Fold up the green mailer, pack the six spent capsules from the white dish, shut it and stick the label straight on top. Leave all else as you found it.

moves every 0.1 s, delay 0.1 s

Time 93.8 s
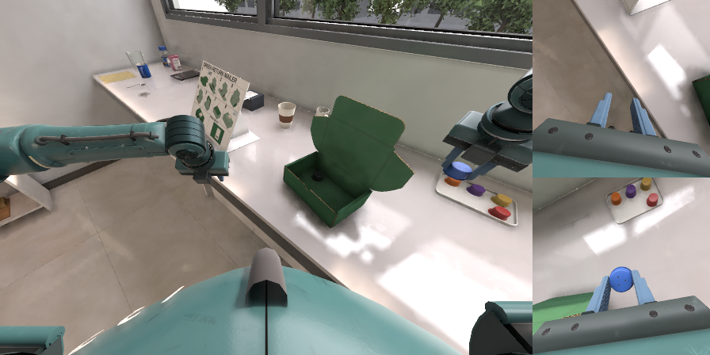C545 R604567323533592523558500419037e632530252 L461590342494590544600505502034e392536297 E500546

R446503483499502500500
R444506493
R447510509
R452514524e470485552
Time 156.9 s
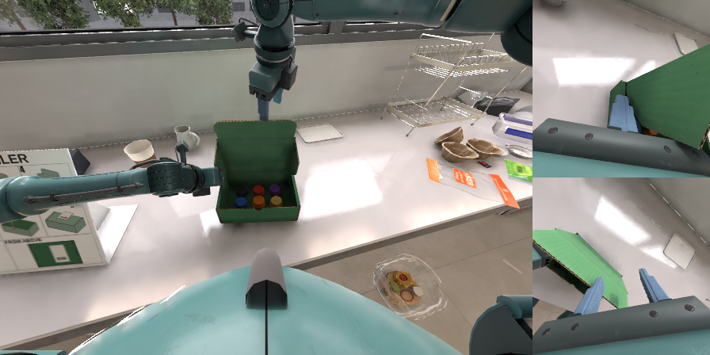C545 R501551359499595532547472584062e567498304 L462600352524569568597476491000e381550285 E500546

R500528489486499499500
R500529493487500499500
R500529497488500499500
R500529500490500499500
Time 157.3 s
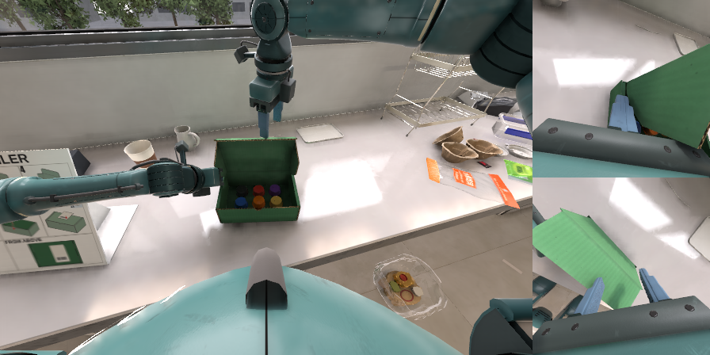C545 R501560353499599512546489588062e566504307 L462600352524569569597476491000e381550285 E500546

R500527501493500499500e494512506
R500524501495500499500 L498512499
R500520500 L499503497
R500518499 L500494492
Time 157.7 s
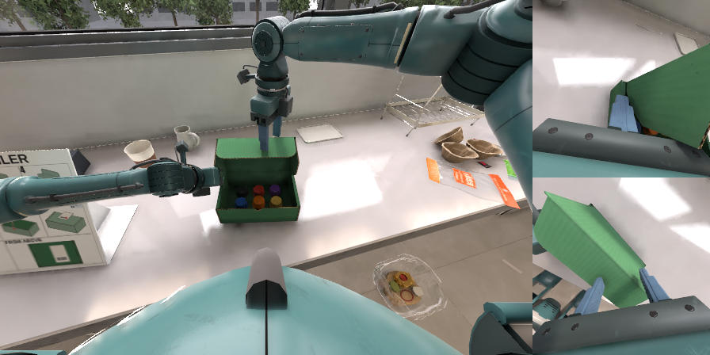C545 R501569352500600501546500589062e564510309 L461600352524569568597476491000e381550285 E500546

R500514496500500500500 L501492481
R501509494 L501494472
R501510491502500500500 L501500467
R501512489505500499503 L501503470
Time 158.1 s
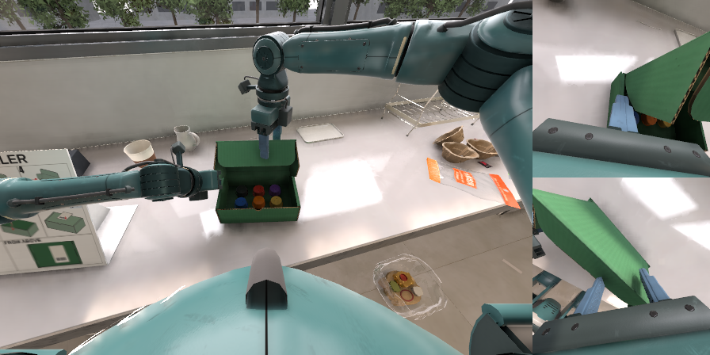C545 R501574349499600499546501589062e565511310 L462598344523571567597477492000e379549282 E500546

R501515487506500500500 L501511481
R501515487506500500500 L500517493
R500512492504500500500 L500514499
L500512500
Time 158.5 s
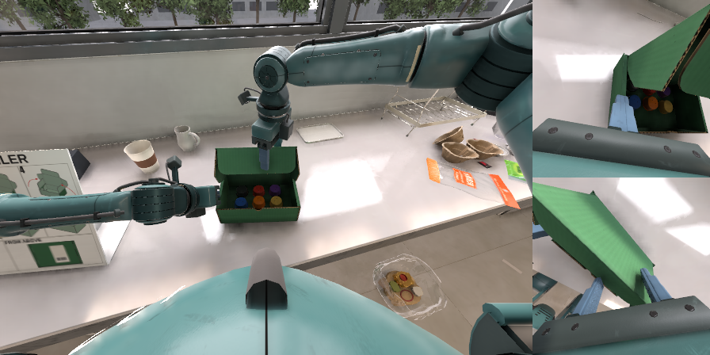C545 R501578344500600507546494589066e569510309 L462600336523570567597476491000e377552279 E500546

hold
hold
R500504502
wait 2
R501514494504501500503e503497498
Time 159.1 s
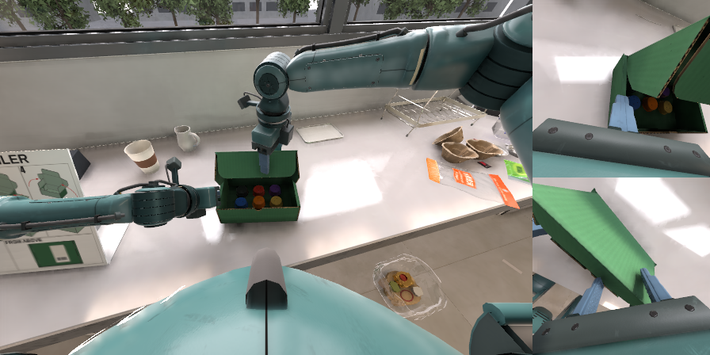C545 R501579343499600509545492589066e570510309 L462600336523569568597476491000e377552279 E500546

R501524487509501500508e505495497 Le502499503
R502530484511501500500
R501527488512501501500
R501526492511501501500
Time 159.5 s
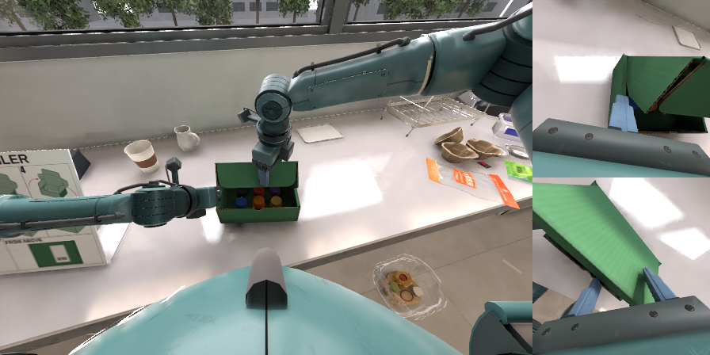C545 R501586338499598520546482587075e571509308 L462600336523569568597476491000e377551280 E500546

R500524494511500501506
R500521495508500501500
R500517497505500500500
R500513499502501500500
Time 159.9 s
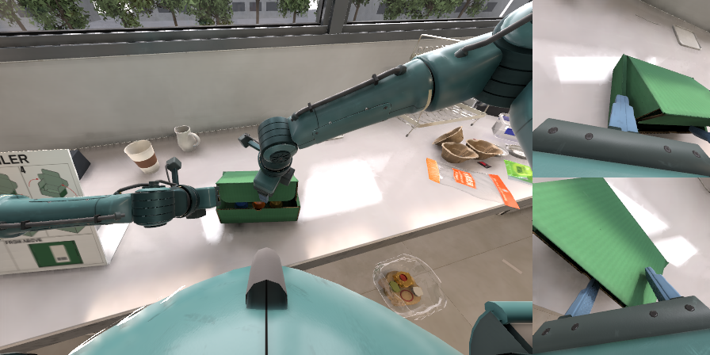C545 R502594334498593535546469583082e570509308 L462600336523569568597476491000e377551280 E500546

R500510498500501501507
R500505487e499497499
R501502477
R501511478
